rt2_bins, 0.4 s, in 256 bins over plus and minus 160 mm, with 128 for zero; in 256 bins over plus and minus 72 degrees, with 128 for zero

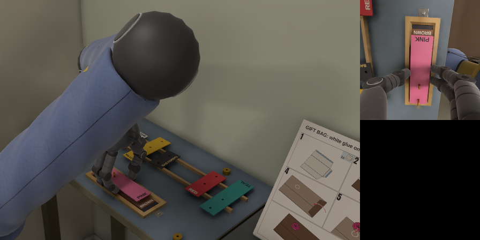R 500 -74 32, 1 -1 -100, -97 -25 0, 46, tips 0 -35 177, 15 34 178, -15 34 178. Base. Camera 90 -1007 775, 46 74 -48, 86 -51 4

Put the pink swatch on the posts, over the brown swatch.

0 128 128 128 128 128 128 174 128 125 128 128 131 128 128 130 128 128 128 128
